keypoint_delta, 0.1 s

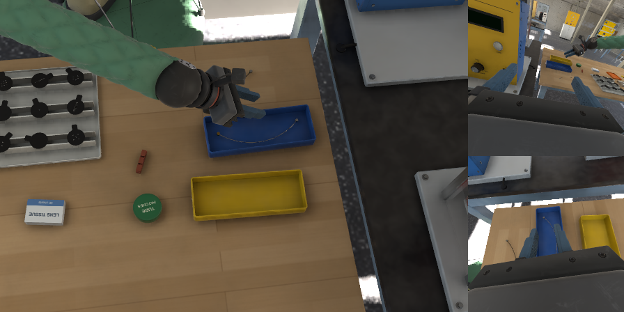R 120 1160 623, 75 64 15, 26 -7 -96, 32. L 253 1042 1159, 10 12 -99, -99 -4 -11, 110. Camera 1297, 6 91 40, 100 -7 0

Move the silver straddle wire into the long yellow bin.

R539508507488510506491512507 L500500500500500501500500501
